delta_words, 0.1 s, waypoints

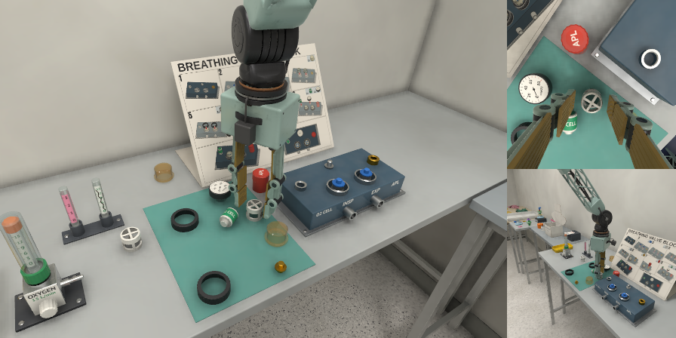R 22 469 555, 0 100 0, 87 0 -50, 58. Base. Camera 512, 2 57 82, 100 -4 0

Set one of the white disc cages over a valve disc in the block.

R right 0 ccw 1 close 26 B500501500
